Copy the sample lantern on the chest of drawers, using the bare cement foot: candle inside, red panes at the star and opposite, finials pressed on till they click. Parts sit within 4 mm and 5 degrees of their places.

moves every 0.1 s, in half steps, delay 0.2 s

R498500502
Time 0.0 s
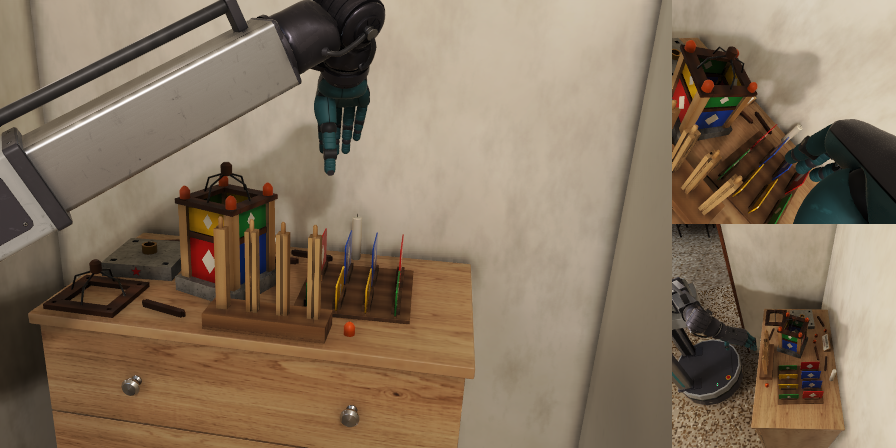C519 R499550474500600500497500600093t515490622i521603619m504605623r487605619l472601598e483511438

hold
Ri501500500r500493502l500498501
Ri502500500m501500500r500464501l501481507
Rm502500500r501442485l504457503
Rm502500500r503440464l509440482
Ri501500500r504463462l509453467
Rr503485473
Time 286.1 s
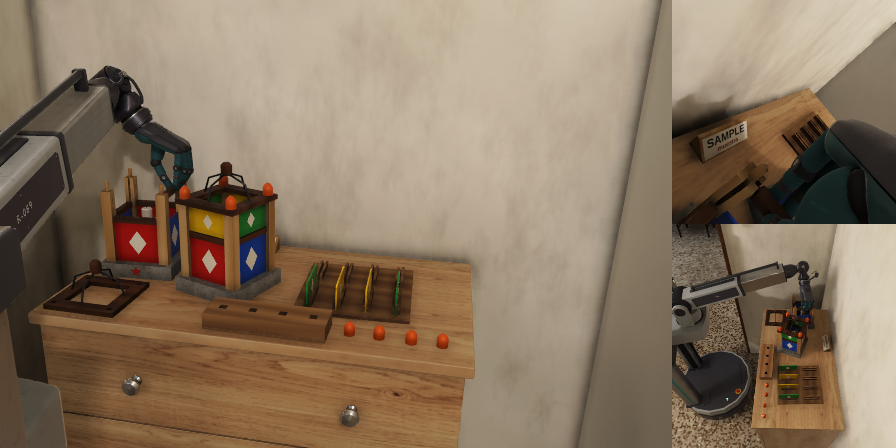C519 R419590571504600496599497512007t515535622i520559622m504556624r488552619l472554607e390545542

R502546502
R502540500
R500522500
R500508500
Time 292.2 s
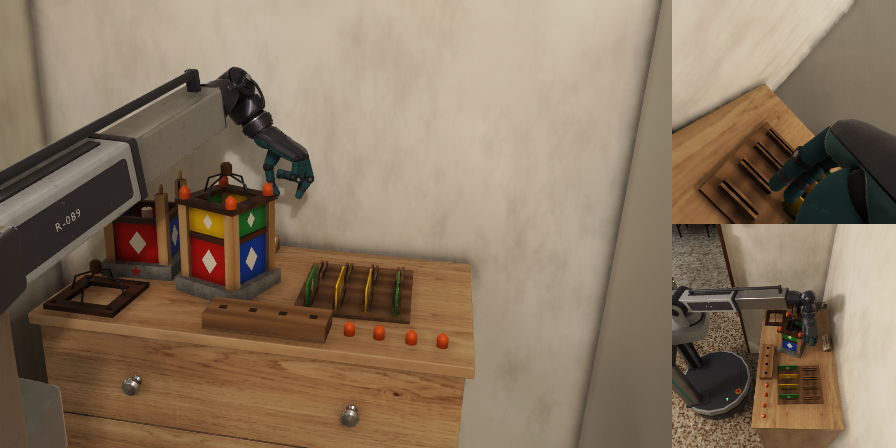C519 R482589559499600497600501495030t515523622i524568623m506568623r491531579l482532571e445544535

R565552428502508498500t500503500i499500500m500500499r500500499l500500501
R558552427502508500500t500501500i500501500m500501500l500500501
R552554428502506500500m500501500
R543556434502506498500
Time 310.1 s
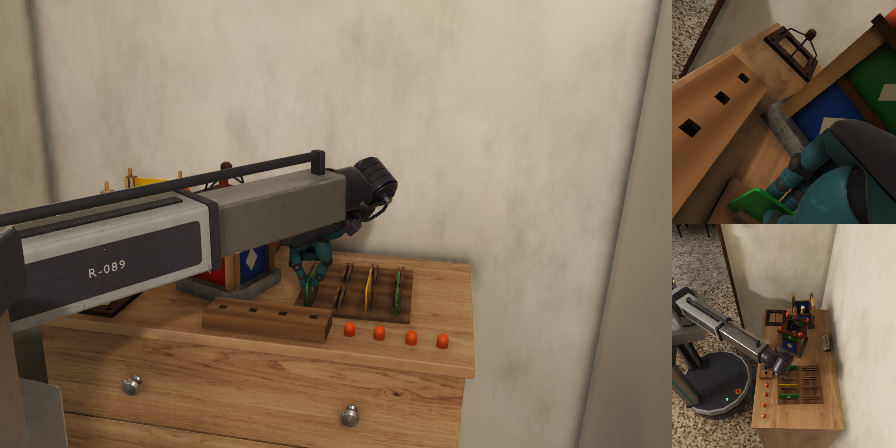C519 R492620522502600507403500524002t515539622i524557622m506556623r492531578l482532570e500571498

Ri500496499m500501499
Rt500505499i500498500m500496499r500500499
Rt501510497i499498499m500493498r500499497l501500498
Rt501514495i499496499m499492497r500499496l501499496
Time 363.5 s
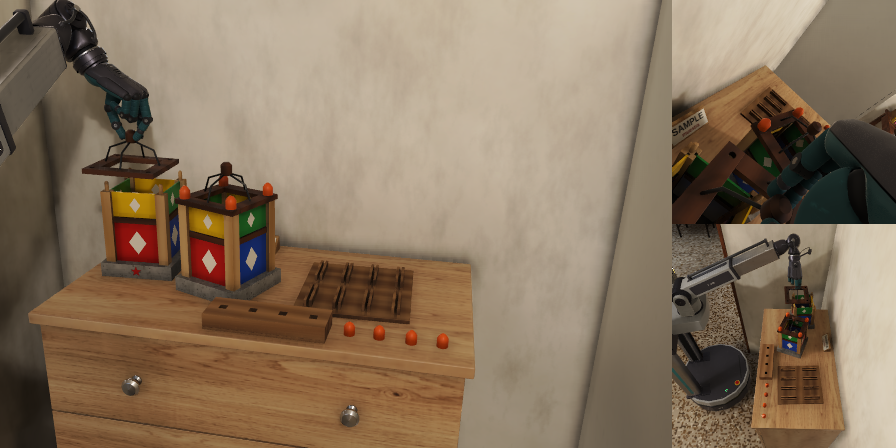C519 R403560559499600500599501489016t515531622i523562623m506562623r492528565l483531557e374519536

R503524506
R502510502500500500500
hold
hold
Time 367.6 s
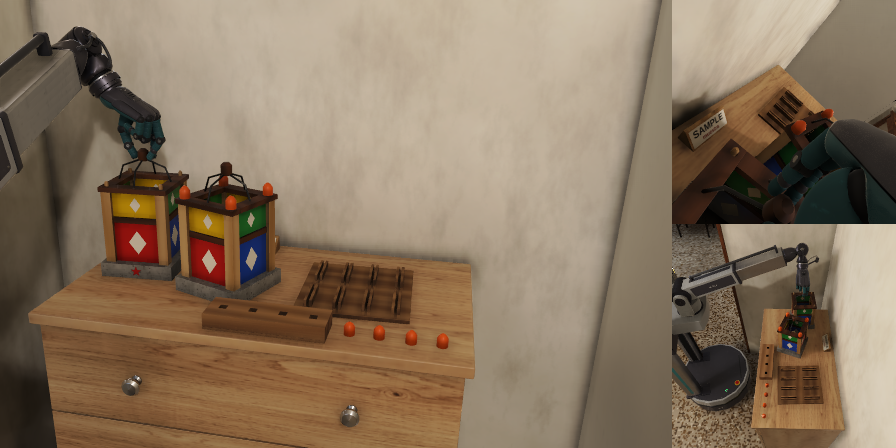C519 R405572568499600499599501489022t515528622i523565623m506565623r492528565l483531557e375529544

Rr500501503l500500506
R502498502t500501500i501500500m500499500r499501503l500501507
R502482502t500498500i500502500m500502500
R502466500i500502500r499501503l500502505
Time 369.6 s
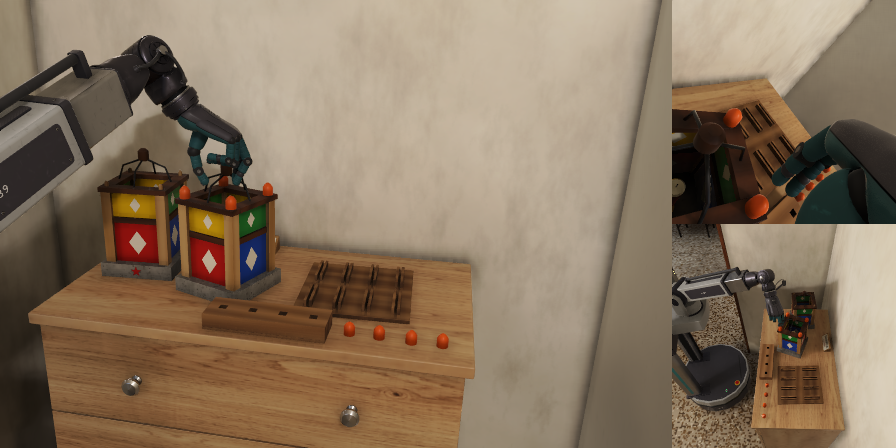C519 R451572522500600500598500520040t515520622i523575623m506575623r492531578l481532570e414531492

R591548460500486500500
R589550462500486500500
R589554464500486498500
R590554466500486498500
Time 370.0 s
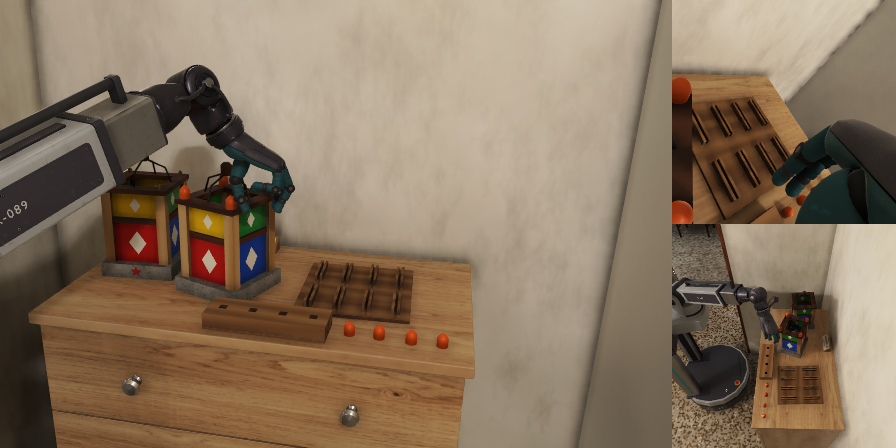C519 R473582511500600500595500532040t515520622i523575623m506575623r492531578l481532570e431539481

R590556470500486498500
R588558471500486500500
R588558471498486500500
R588558471498486498500
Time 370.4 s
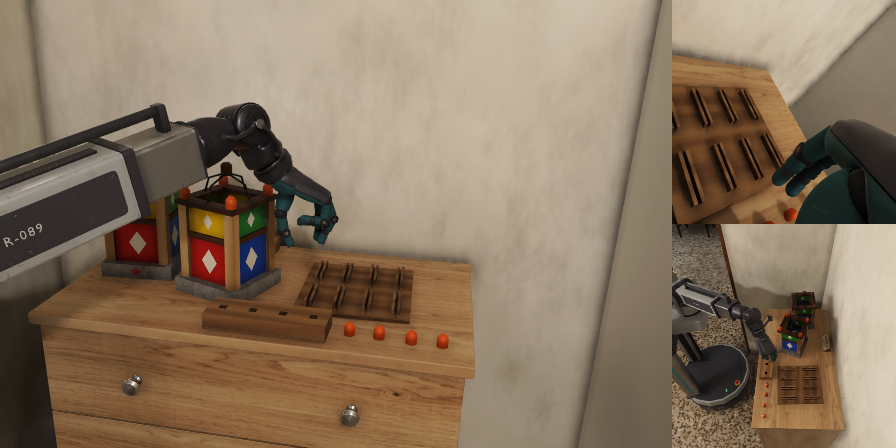C519 R492594504500600500591500542040t515520622i523575623m506575623r492531578l481532570e448548473

R587560473500486498500
R585562473500486500500
R579566474500488500500
R569568478500490498500
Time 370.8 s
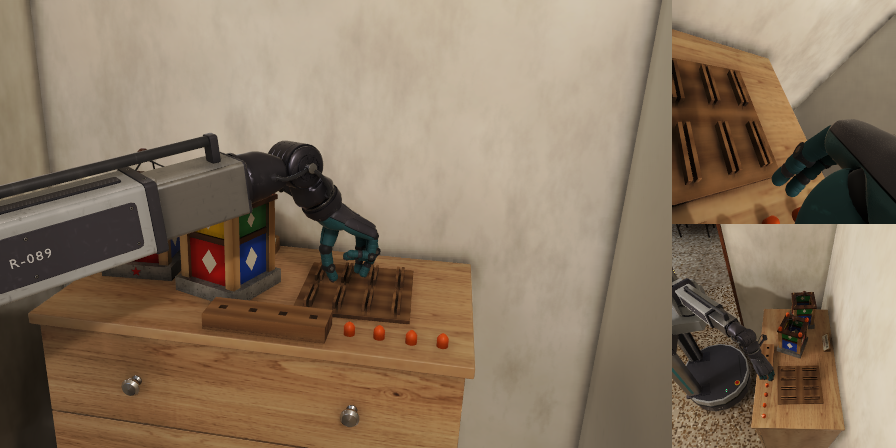C519 R511607497500600499585500552040t515520622i523575623m506575623r492531578l481532570e466558466

R545562488500494498500
R520550497
R504530501
hold
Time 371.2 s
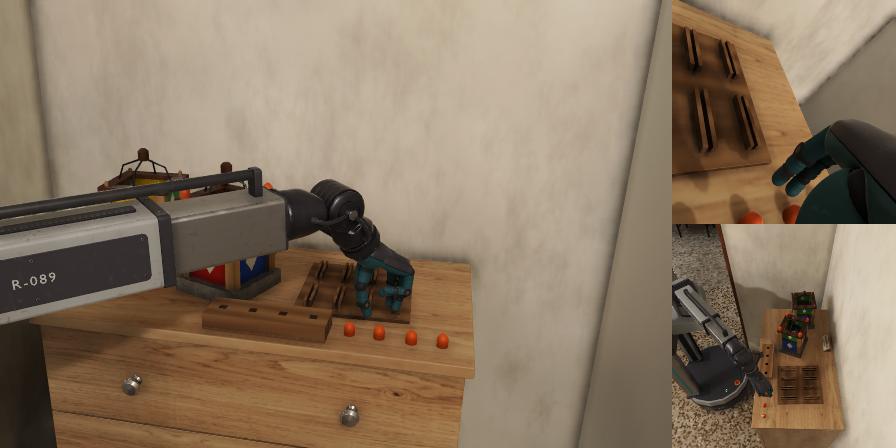C519 R523620493500600499582501557040t515520622i523575623m506575623r492531578l481532570e480569462

R498500502500500500500
hold
R498500502t500502500i500498500m500498500
R496512503t500506500i500494500m500494500
R496528503t500509500i500491500m500491500
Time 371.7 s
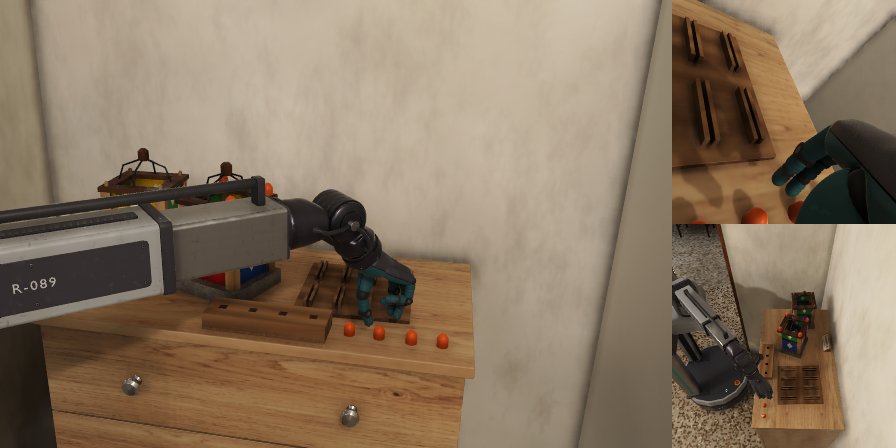C519 R524622492500600499582500557040t515520622i523575623m506575623r492531578l481532570e481573462

R498534502t500510500i500489500m500490500
R499532504i500493500m500494500
R498520502i500494500m500494500
Ri500499500m500498500
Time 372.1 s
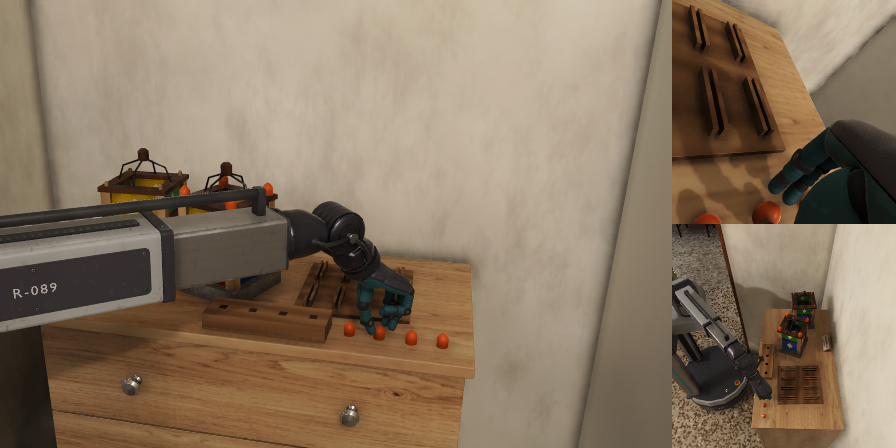C519 R524628492500600499582500557020t515530622i524564623m506565623r492531578l481532570e481577462

Rt501505498i500497499m500497498r500500499l501500500
Rt501511496i499495499m500495498r500499496l501500497
Rt502515494i499492498m499493497l502499496
Rt501513495r500499496
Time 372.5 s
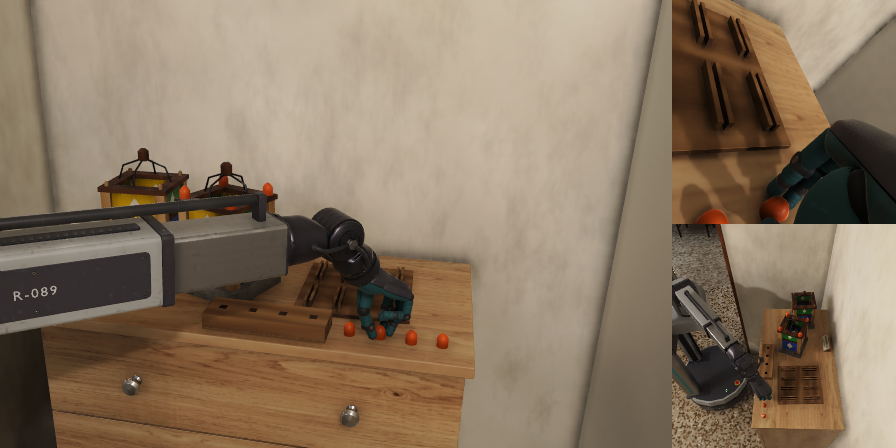C519 R523630492500600499582500557015t515532622i524562623m507562623r492531578l482532570e481579462

Ri499492498m499493497r500499496l502500496
Rr500499496l502500496
Rr500499496l501499496
Rr500499496l500499496
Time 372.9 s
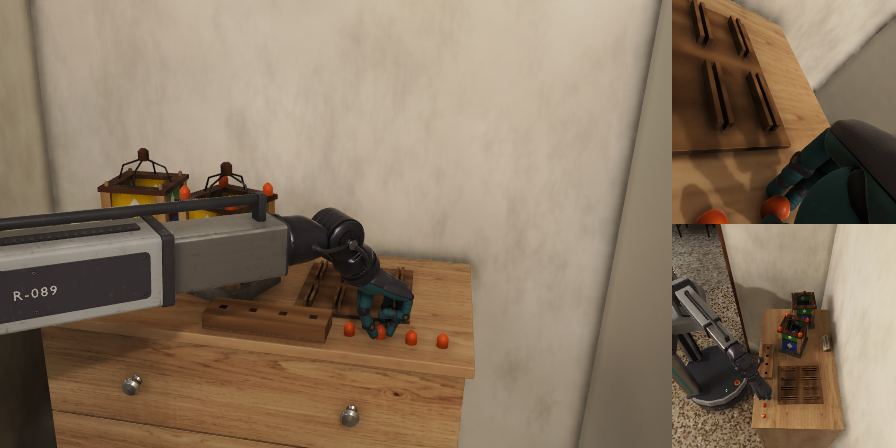C519 R523630492500600499582500557012t515534621i524561623m506561622r492530573l483531564e481579462

hold
Ri498492498r500499496l501500497
Rr500499496
hold
R499500504r500500497l500501499
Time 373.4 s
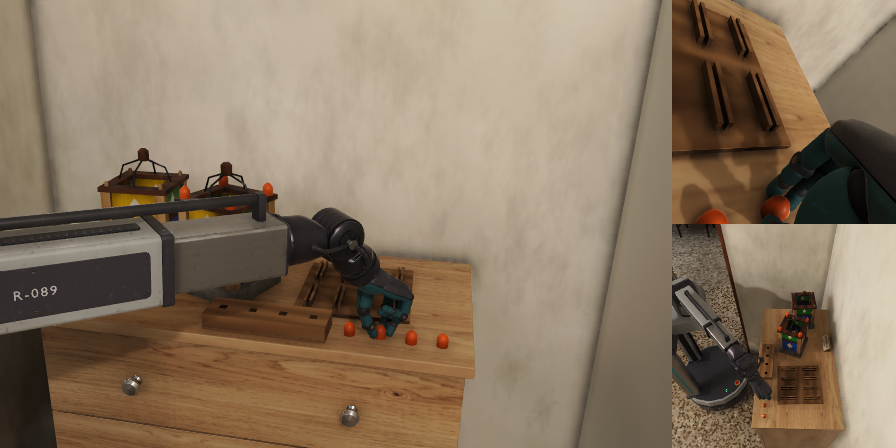C519 R523630492500600499582500557012t515534621i524561623m505561622r492528568l483530559e481579462

R497500505
hold
Rt500512496r500501498
hold
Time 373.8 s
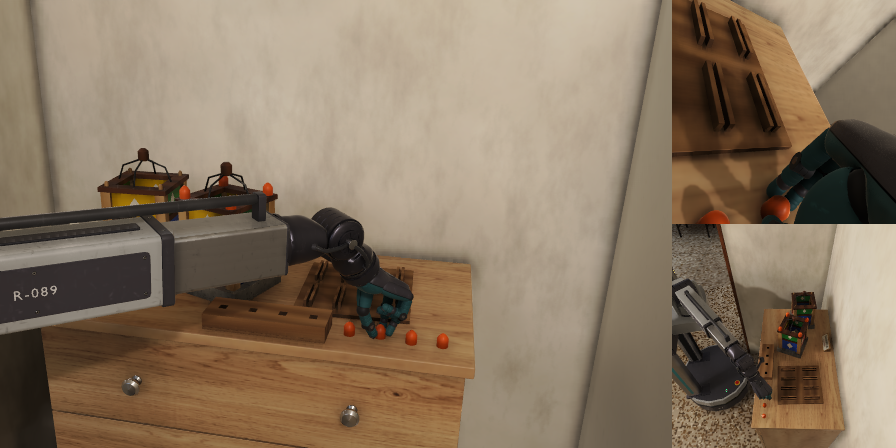C519 R523630493500600499582500557012t515534621i523561623m505561622r492528565l483531557e481579462

hold
R498482502
R494460503
R483436507
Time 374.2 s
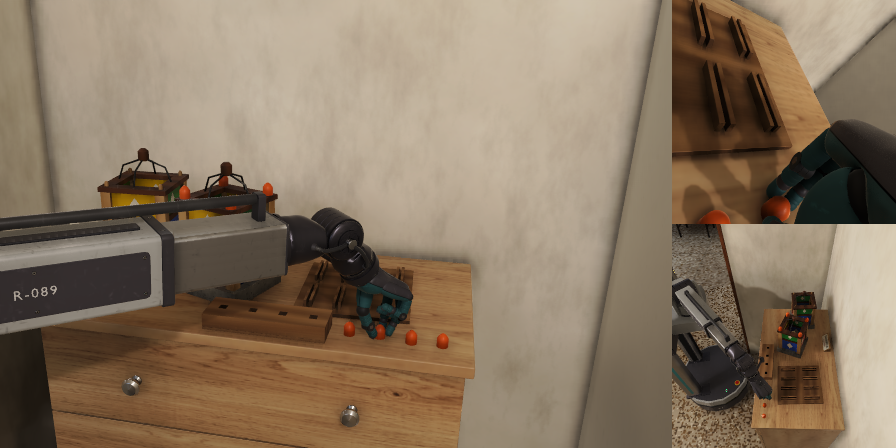C519 R523630493500600499582500557012t514534621i523561623m505561622r492529565l483531557e481579462

R468422512
R448420519500498500500
R431426524
R424430527
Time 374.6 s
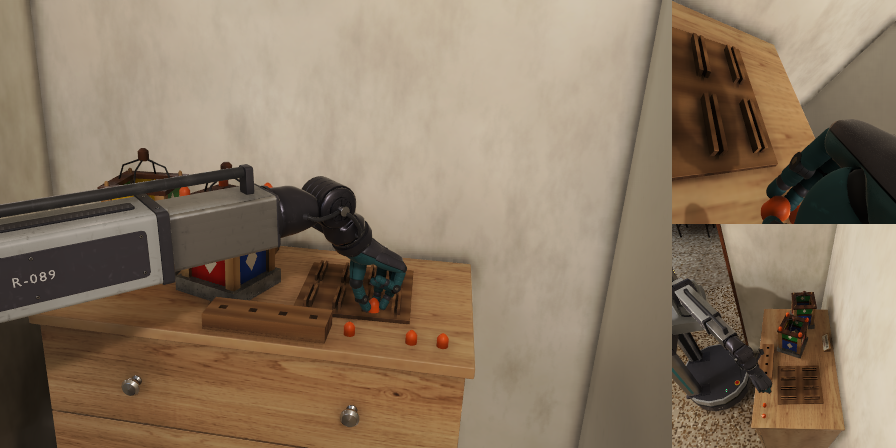C519 R519616494500600499582500557012t514534621i523561623m505561622r492529565l483531557e477569462

R420434530
R420438530500498500500
R420438530
R418438530502498502500
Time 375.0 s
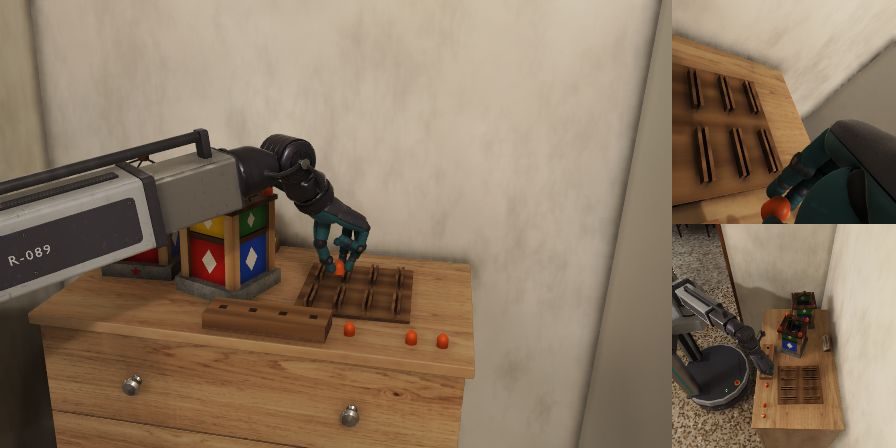C519 R503601499501600499582500558012t514534621i523561623m505561622r492529565l483531557e463556466

R418438532
R418440532
R417442535500498500500
R417446539
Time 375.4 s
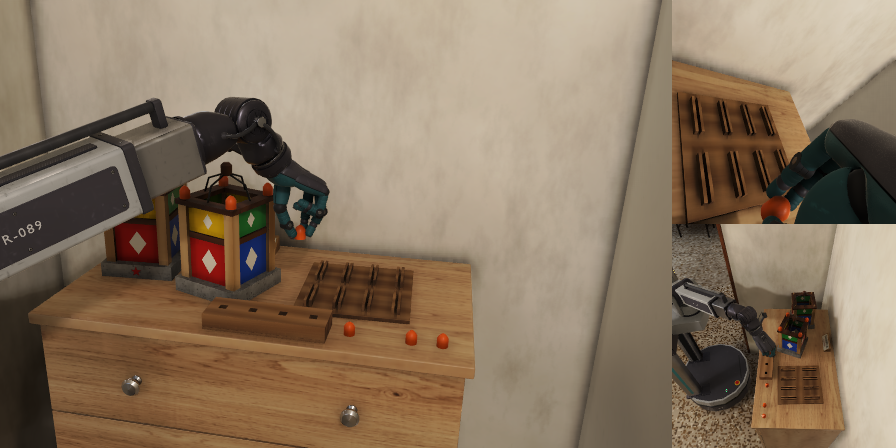C519 R485587505501600501581499559012t514534621i523561623m505561622r492529565l483531557e449546469

R416450541
R414454543500498502500
R412458546
R412464552500498502500
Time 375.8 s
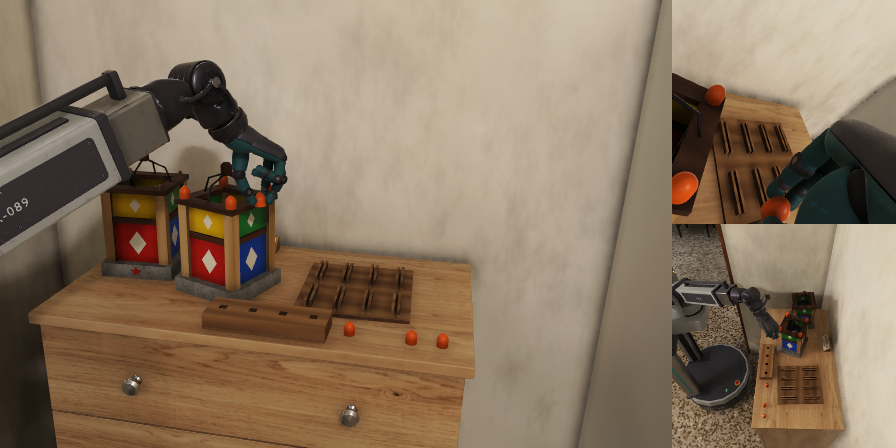C519 R467576513502600501581498559012t514534621i523561623m505561622r492529565l483531557e434536474

R412472556
R415482559500498500500
R414490564
R416500565500496502500
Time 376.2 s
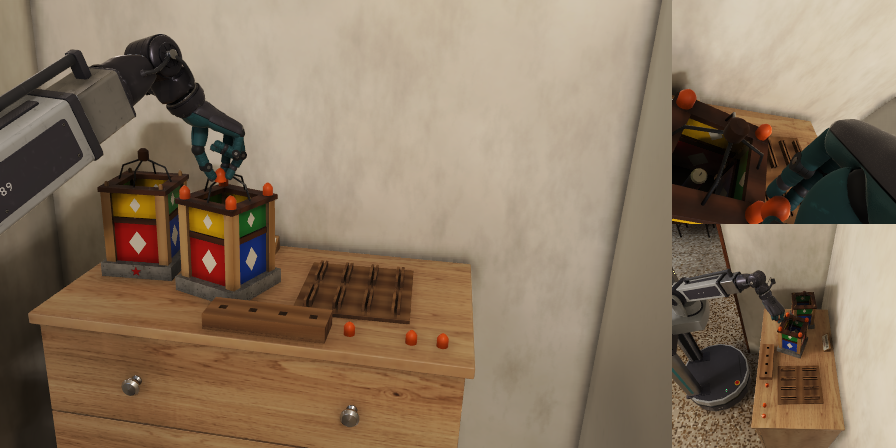C519 R449569523501600501580498560012t514534621i523561623m505561622r492529565l483531557e419530482

R419506569
R423512572
R425516574502498500500
R433524568
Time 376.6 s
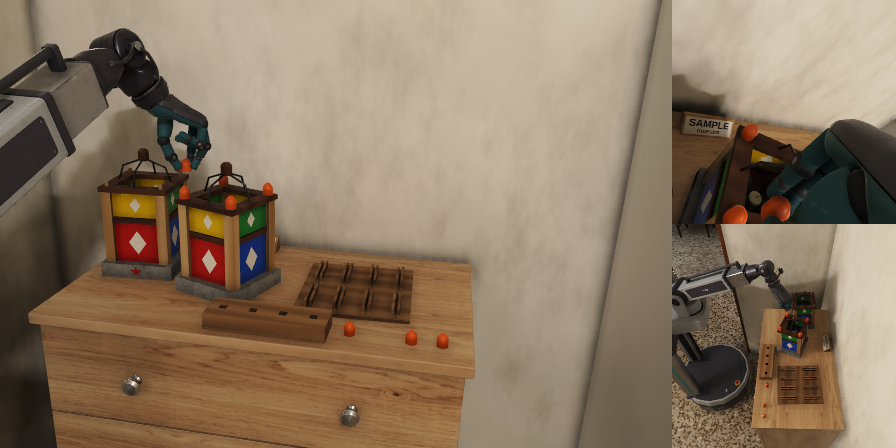C519 R431569537501600501579498561012t514534621i523561623m505561622r492529565l483531557e404529493

R442532561
R461536543500498502500
R483536521
R497524505
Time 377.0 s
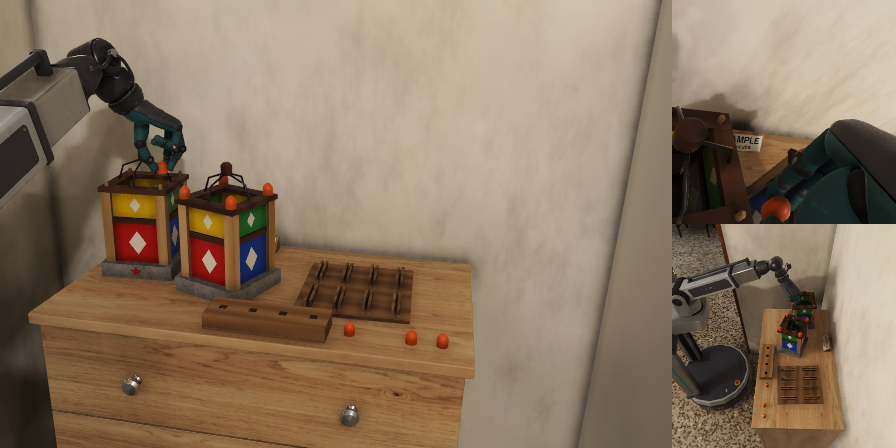C519 R417574550502600501579498562012t514534621i523561623m505561622r492529565l483531557e393533506

hold
hold
Ri499491498m501494498r499500498
hold
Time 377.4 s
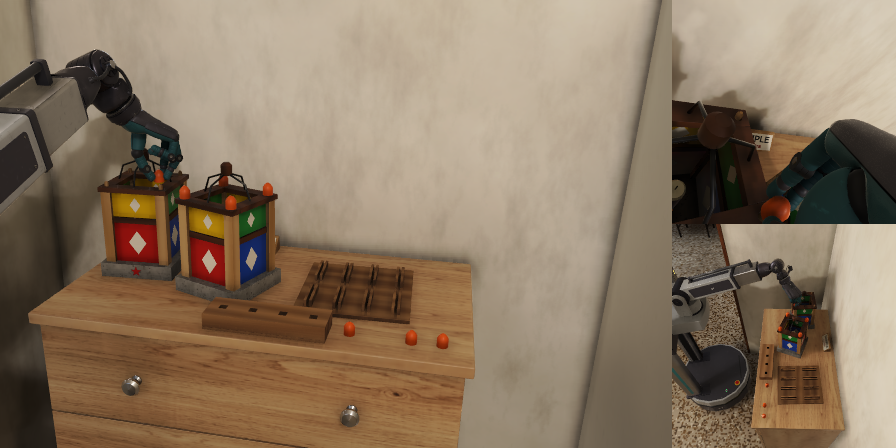C519 R416578552501600501578498562012t514534621i523561623m505561622r492529565l483531557e391537508

hold
R502500502t501511496i498493498m500495498
Rt501510497i498494499m500496499
R502500502t501509498i499495499m500497499
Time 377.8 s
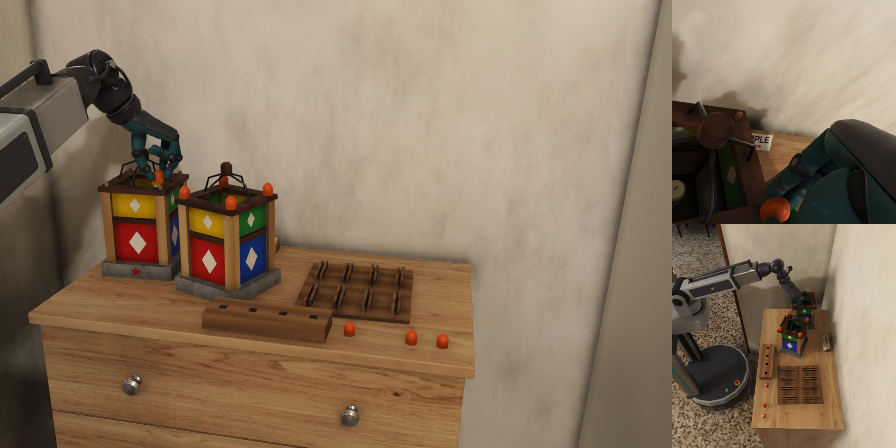C519 R416578552501600502578498562012t514533621i524560622m507561623r492529564l483531556e391537507

Rt501508498
Ri499496499
Rt502507498i499497499m500498499
R502500502t502506498i499498499r500500499
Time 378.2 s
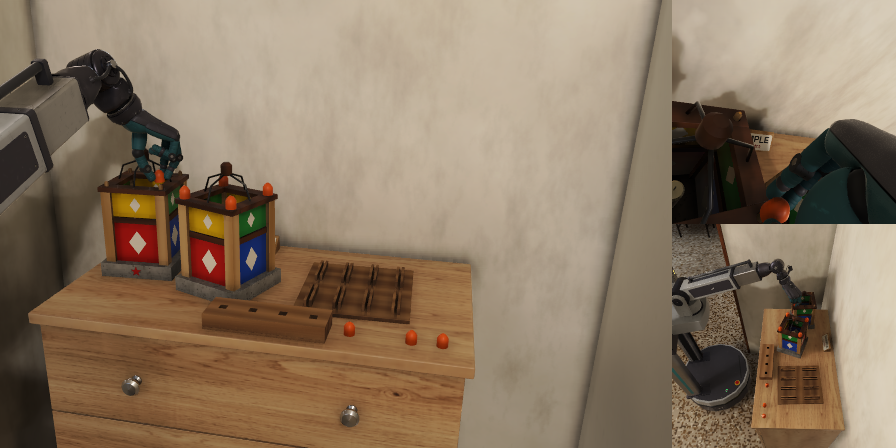C519 R416578552501600502578498562013t514532622i524560622m507561623r492529564l483531556e391537507

R503500504r500501499l501500502
R503502504t501507498r500501500
R502508502t501508497i499496499
R502510502t501510497i499495499m499497499r500500498
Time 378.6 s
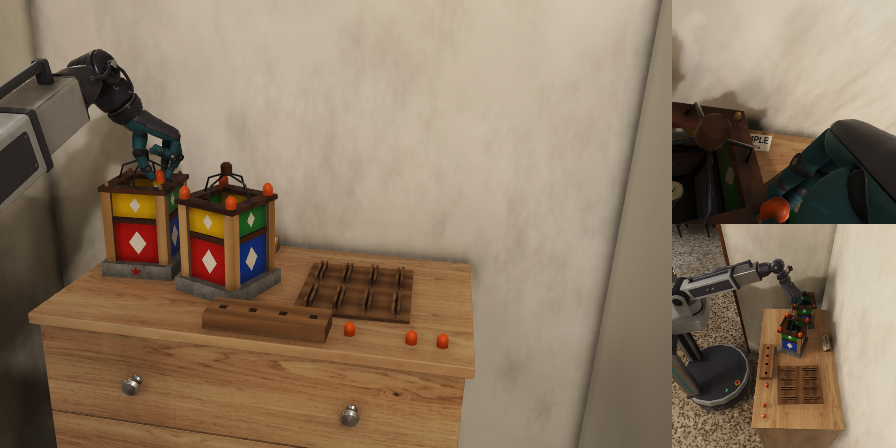C519 R417578552501600502578498562014t514532622i523560622m507561623r492529565l483531557e391537508

R500510502m499496499l501500500
R500512502t502511496i499493498m500495498
R500512502m500495498
R500508502
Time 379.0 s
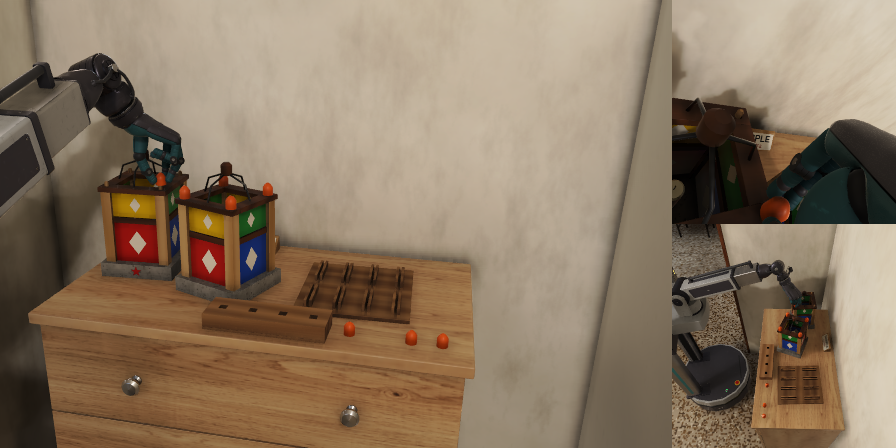C519 R417580552501600502578498562013t514533622i523561623m506561623r492529565l483531557e392538508

R500504500t501512496i499493498
Rt501513496i499492498m500495498
hold
Rm500494498
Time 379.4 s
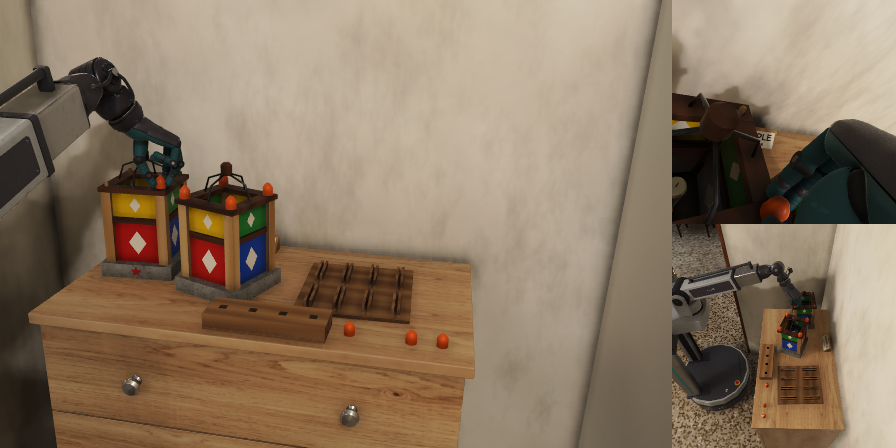C519 R417582552501600502578498562013t515533621i523561622m506561623r492529565l483531557e391539508

R502502502t501506498i499496499m500497499r500500499
Rt500500499i499500500m499500500r500500501l500500501
R500502502t500499500i500501500m500501500r499500500l499500500
Ri500501500r500500499l500500499
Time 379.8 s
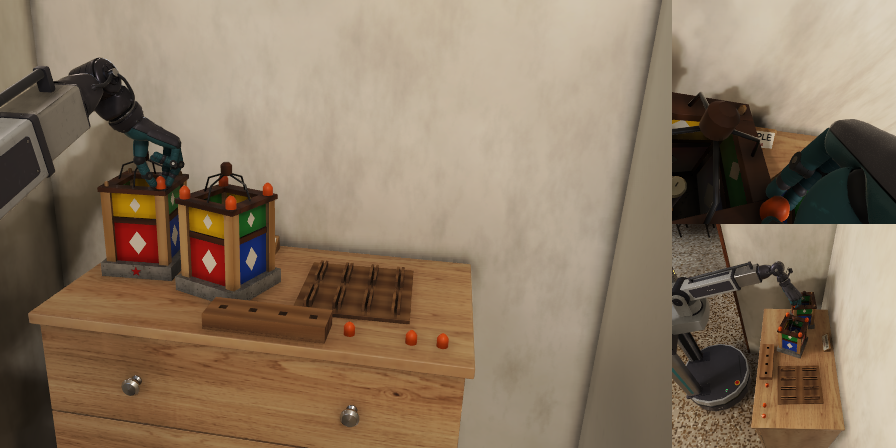C519 R417582552501600502578498562013t515533622i524561622m507561623r492529565l483531557e391540507

Rt500499500i500501500m500501500r500500499l501500500
Ri500501500m500502500l501500500
Rt500498500i500503500m500503500
R500498502i500502500
